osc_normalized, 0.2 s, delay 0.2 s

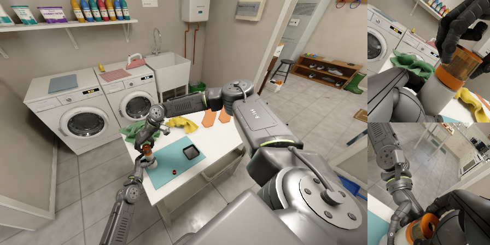R 516 -93 158, 0 -1 -100, 8 100 -1, 31, tips 13 17 104, 20 61 106, 5 61 105, -8 36 47, -18 34 44. L 519 -104 79, 22 -95 -24, -98 -22 -1, 26, tips 13 -19 104, 20 -56 105, 5 -59 105, -9 -37 46, -18 -35 43. Base. Head -33 43. Camera 123 -47 663, 61 -39 -69, -54 -84 0

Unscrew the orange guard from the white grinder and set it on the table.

[-0.003, 0.005, 0.003, 0.007, 0.002, 0.128, 0.60, 0.000, 0.000, 0.000, 0.000, 0.000, 0.000, 0.000, 0.000, 0.000, 0.000, 0.000, 0.000, 0.000, 0.000, 0.000, 0.002, 0.004, -0.001, 0.000, 0.000, 0.000, 0.75, 0.000, 0.000, 0.000, 0.000, 0.000, 0.000, 0.000, 0.000, 0.000, 0.000, 0.000, 0.000, 0.000, 0.000, 0.000, 0.000, 0.000, 0.000, 0.000, 0.000]
